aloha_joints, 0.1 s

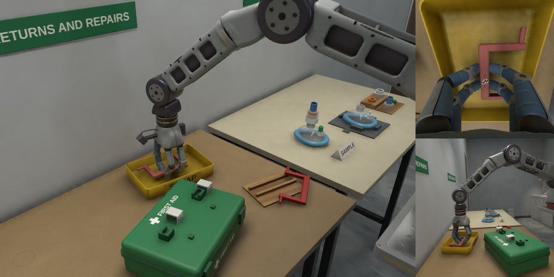R joints -16 65 66 1 50 27, 933 197 27, -1 1 -100, 98 -21 -1, 11, tips 18 -14 145, 18 14 145, -18 14 145, -18 -14 145. Torso joints 472. Camera 234 759 627, 61 -63 -49, -72 -70 0
[-0.278, 1.135, 1.149, 0.015, 0.866, 0.478, 0.09, 0.018, -0.014, 0.145, 0.018, 0.014, 0.145, -0.018, 0.014, 0.145, -0.018, -0.014, 0.145, 0.472]

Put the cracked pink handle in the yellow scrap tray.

[-0.278, 1.147, 1.149, 0.015, 0.848, 0.478, 0.00, 0.018, 0.010, 0.132, 0.018, -0.021, 0.125, -0.018, -0.021, 0.124, -0.018, 0.021, 0.124, 0.472]
